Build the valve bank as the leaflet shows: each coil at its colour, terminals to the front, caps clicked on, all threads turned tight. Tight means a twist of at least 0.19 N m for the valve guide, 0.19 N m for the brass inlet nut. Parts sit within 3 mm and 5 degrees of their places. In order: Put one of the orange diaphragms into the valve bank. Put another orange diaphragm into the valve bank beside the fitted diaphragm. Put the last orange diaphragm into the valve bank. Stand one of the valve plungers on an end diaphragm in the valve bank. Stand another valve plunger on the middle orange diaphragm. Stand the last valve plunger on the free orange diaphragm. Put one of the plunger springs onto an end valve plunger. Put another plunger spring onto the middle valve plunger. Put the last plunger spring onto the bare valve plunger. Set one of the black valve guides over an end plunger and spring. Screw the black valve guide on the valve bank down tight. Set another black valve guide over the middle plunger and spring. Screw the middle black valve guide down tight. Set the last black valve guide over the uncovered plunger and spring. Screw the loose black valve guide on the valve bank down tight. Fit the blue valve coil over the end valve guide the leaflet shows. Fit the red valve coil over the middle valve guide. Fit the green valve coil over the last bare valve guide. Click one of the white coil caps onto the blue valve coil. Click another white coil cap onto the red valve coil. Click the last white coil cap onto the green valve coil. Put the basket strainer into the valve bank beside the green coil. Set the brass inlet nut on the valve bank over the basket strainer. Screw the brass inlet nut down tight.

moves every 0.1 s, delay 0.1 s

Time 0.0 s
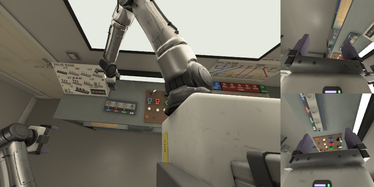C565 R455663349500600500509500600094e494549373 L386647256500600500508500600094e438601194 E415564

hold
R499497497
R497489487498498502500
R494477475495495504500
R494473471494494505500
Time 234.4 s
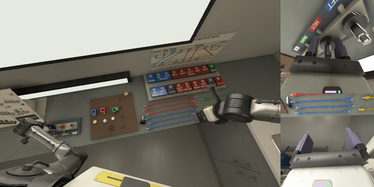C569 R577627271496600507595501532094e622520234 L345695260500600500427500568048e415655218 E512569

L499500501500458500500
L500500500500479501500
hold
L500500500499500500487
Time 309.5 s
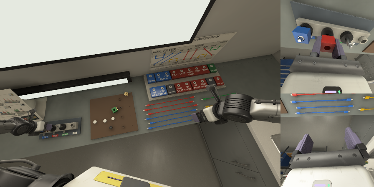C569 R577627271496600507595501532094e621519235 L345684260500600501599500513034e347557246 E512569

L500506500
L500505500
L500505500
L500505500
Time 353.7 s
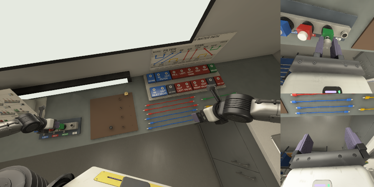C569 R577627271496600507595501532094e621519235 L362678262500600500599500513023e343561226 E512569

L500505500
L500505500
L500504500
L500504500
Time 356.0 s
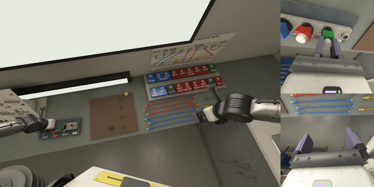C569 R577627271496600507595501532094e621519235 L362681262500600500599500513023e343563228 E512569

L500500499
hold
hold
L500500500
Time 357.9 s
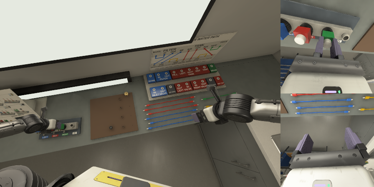C569 R577627271496600507595501532094e621519235 L362683262500600500599500513023e343564230 E512569

L500502499
L501504499
L501505499
L501507498
L501508498
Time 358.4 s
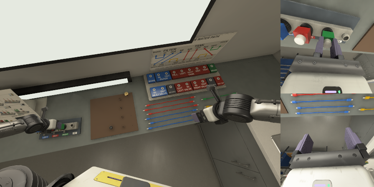C569 R577627271496600507595501532094e621519235 L362683262500600500599500513023e343564230 E512569

L501510498
hold
hold
hold
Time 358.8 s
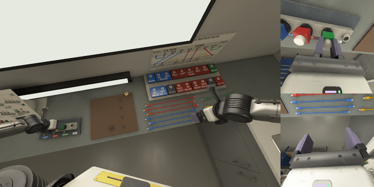C569 R577627271496600507595501532094e621519235 L362684262500600500599500513023e343564231 E512569

L501504498
L501501499
L500499499
L500498499
hold
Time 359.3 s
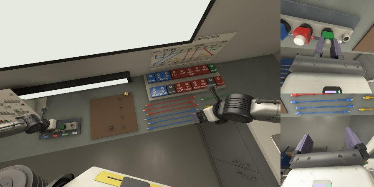C569 R577627271496600507595501532094e621519235 L362683262500600500599500513023e343564230 E512569

hold
L500500500
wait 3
L500500500500500500510
hold
hold
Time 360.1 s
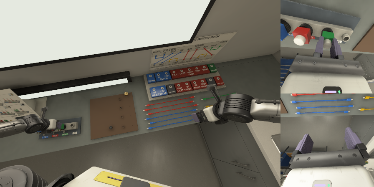C569 R577627271496600507595501532094e621519235 L362683262500600500599500513023e343564231 E512569

hold
hold
L500500500
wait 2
L503489499
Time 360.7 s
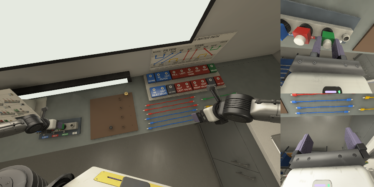C569 R577627271496600507595501532094e621519235 L362683262500600500599500513033e343564231 E512569

L509479499
L527481499
L546492500500500500505
L561502501
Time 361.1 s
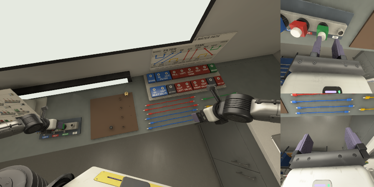C569 R577627271496600507595501532094e621519235 L369677262500600500599500513033e343561227 E512569

L564507500
L565511499
L565512499
L565513499
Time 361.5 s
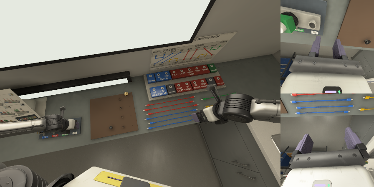C569 R577627271496600507595501532094e621519235 L396680261500600500599500513038e345570240 E512569

L564513500e528539554
L564514499e535541554
L564513500e540542550
L563515499e544544543
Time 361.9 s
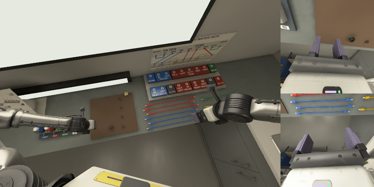C569 R577627271496600507595501532094e621519235 L422685261500600500599500513038e356586262 E512569

L558516499e545541535
L544515500e537531524
L528514500
L514510500
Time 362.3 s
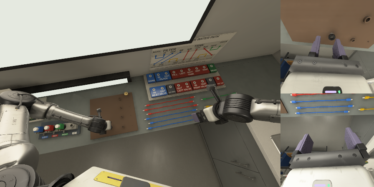C569 R577627271496600507595501532094e621519235 L444692261500600500599500513038e374602276 E512569

L507505499
L503502500
hold
hold
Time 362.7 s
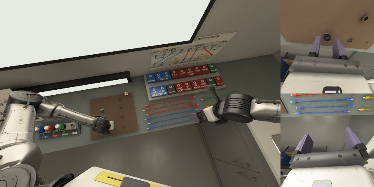C569 R577627271496600507595501532094e621519235 L447694261500600500599500513038e378606278 E512569

hold
L499507500
L499514500
L500516500
L500512500
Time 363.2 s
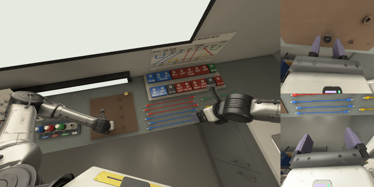C569 R577627271496600507595501532094e621519235 L446697261500600500599500513038e379608278 E512569

L500507500
hold
hold
L500500500500500500497
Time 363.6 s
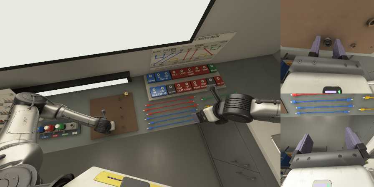C569 R577627271496600507595501532094e621519235 L446700261500600500599500513038e380609277 E512569

L500500500
hold
L500500500500500500497
hold
L500500500500500500497
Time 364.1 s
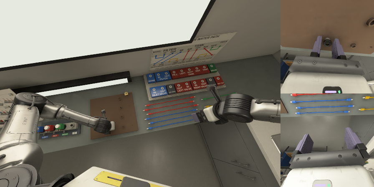C569 R577627271496600507595501532094e621519235 L446700261500600500599500513032e380609277 E512569

hold
L500500500500500500497
hold
L500500500500500500497
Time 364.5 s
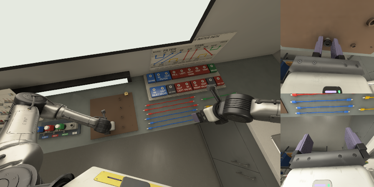C569 R577627271496600507595501532094e621519235 L446700261500600500599500513026e380609277 E512569

hold
L500500500500500500497
hold
hold
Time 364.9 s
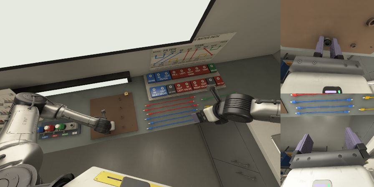C569 R577627271496600507595501532094e621519235 L446700261500600500599500513022e380609277 E512569

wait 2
L498489500
L493479501e489485501
L477476502e476475494
L460479502e464467483
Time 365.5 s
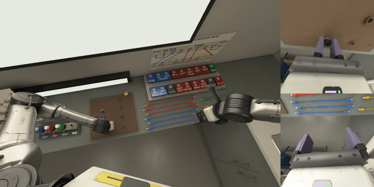C569 R577627271496600507595501532094e621519235 L445696261500600500599500513022e378607277 E512569

L446482501e456461471
L440486502e455458464
L438489503e460459460
L437491503e464462454
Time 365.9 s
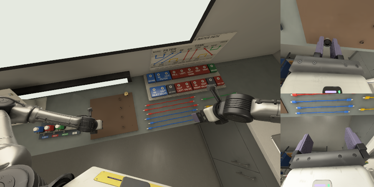C569 R577627271496600507595501532094e621519235 L426688262500600500599500513022e362592267 E512569

L437492503e470465453
L437494503
L439495504
L444497503
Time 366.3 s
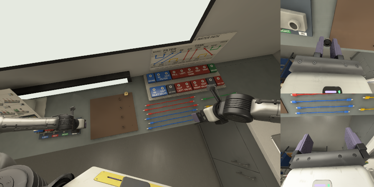C569 R577627271496600507595501532094e621519235 L400685263500600500599500513022e349577249 E512569

L459501502
L473504501
L485504501
L490503500
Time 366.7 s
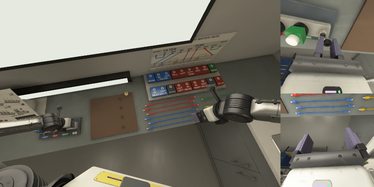C569 R577627271496600507595501532094e621519235 L382685264500600500599500513022e345570239 E512569

hold
L498501500
hold
hold
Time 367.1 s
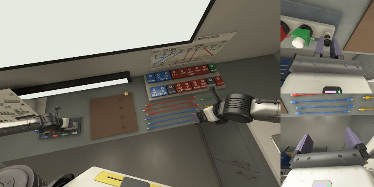C569 R577627271496600507595501532094e621519235 L379686264500600500599500513022e345570239 E512569

hold
hold
L500502500
L501504500
L501505500
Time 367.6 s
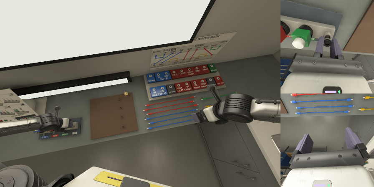C569 R577627271496600507595501532094e621519235 L379686264500600500599500513022e345570239 E512569

L500506500
L500506500
L500506500
L500506500
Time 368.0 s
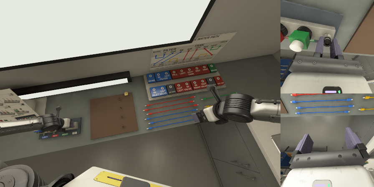C569 R577627271496600507595501532094e621519235 L379688264500600500599500513022e346571241 E512569

L499506500
L500506500
L501505500
L501503500
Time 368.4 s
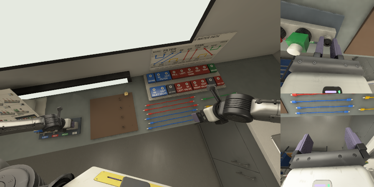C569 R577627271496600507595501532094e621519235 L379691264500600500599500513022e346573243 E512569

hold
hold
L499500500500500500510
hold
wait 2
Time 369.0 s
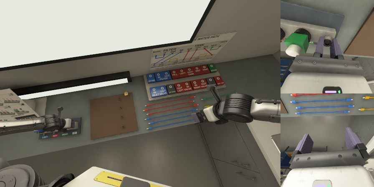C569 R577627271496600507595501532094e621519235 L379692264500600500599500513022e346573243 E512569

hold
hold
hold
hold
L505492503
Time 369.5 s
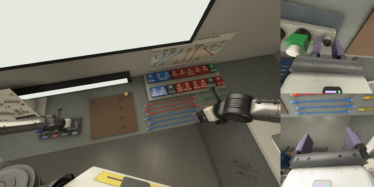C569 R577627271496600507595501532094e621519235 L379692264500600500599500513032e346573243 E512569

L512485508
L526485518
L539491527500500500512
L550495534
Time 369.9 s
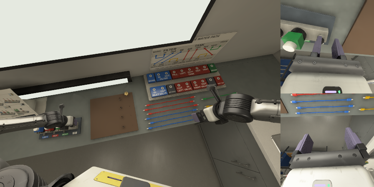C569 R577627271496600507595501532094e621519235 L386687269500600500599500513032e346573243 E512569

L552497536
L553499536e522520543
L554500537e527520546
L554500537e531520545
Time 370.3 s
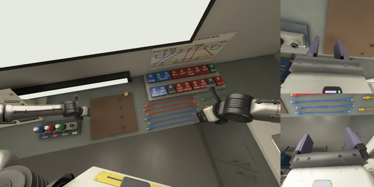C569 R577627271496600507595501532094e621519235 L407686283500600500599500513044e353581258 E512569

L554500537e533518543
L553500536e536516541
L554500537e539514540
L554500536
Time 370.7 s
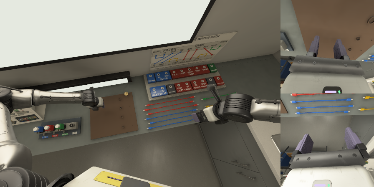C569 R577626271496600507595501532094e621519235 L430686299500600500599500513044e367588276 E512569

L554500537
L553500537
L553501536
L551504535
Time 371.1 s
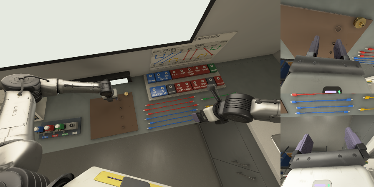C569 R577626271496600507595501532094e621519235 L452686314500600500599500513044e385594290 E512569

L548506533e548509521
L535509524
L523511516
L511510508
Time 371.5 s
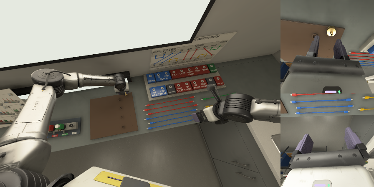C569 R577626271496600507595501532094e621519235 L469689325500600500599500513044e404598299 E512569

L506506504
L502502502
hold
hold
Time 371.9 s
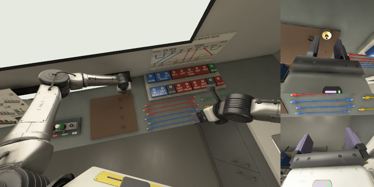C569 R577627271496600507595501532094e621519235 L472691327500600500599500513044e409601299 E512569

L499508500
L499516501
L499522500
L500522501
L499520500
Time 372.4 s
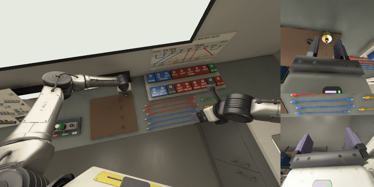C569 R577627271496600507595501532094e621519235 L472695327500600500599500513044e411604299 E512569

L500515500
L500508500
hold
hold
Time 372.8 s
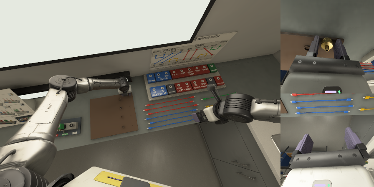C569 R577626271496600507595501532094e621519235 L472703327500600500599500513044e413608297 E512569

L499500500500500500460
L499500500500500500460
L500500500500500500460
L500500500500500500460
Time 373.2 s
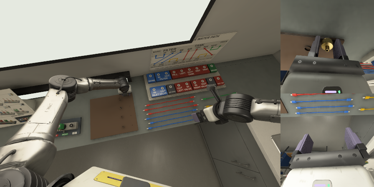C569 R577627271496600507595501532094e621519235 L471703327500600500599500513035e413608297 E512569

hold
hold
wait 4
L498489498e495490504
L493479495
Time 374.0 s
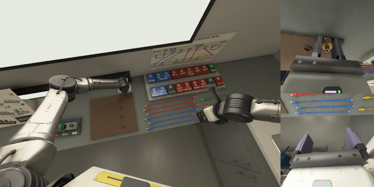C569 R577627271496600507595501532094e621519235 L472703327500600500599500513029e413608297 E512569

L479475487
L464479475
L452485466
L448489464
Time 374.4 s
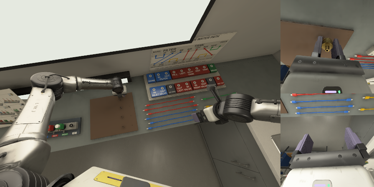C569 R577626271496600507595501532094e621519235 L464694322500600501599500513029e402601296 E512569

L447492463e450484475
L447493463e452483472
L446494463e454484468
L446495463e456483465
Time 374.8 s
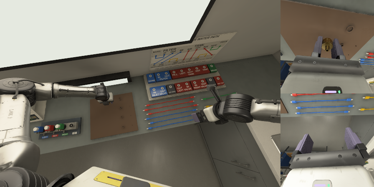C569 R577627271496600507595501532094e621519235 L439690305500600501599500513029e380594286 E512569

L446494463
L446494463
L446494463
L446495462
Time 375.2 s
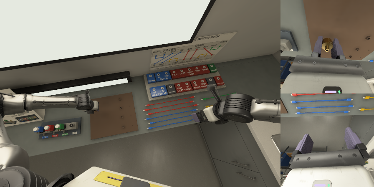C569 R577627271496600507595501532094e621519235 L419688292500600500599500513029e362587271 E512569

L446495463
L447495463
L448496464
L451499467
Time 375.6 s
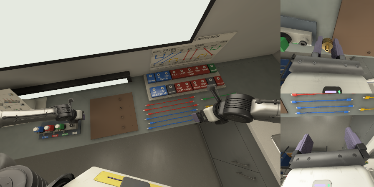C569 R577627271496600507595501532094e621519235 L394685275500600500599500513029e350577252 E512569

L463502475
L477505484
L488505491
L492504495
